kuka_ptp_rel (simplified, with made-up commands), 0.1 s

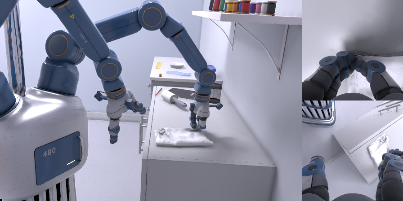R joints -20 44 13 120 -19 14 -42, 348 127 985, 0 43 -90, -1 90 43, 115, tips 0 -72 116, 15 71 117, -15 71 117. L joints 17 52 -33 82 8 39 93, 439 498 879, -6 6 -100, 69 -72 -8, 0, tips 0 7 111, 16 -6 114, -16 -8 114. Torso joints 246. Camera 891 -589 1336, -51 81 -29, 84 55 5

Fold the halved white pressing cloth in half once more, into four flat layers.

L: PTP_REL {A1 -0.04, A2 0.06, A3 -0.01, A4 -0.12, A5 0.01, A6 0.08, A7 0.06}
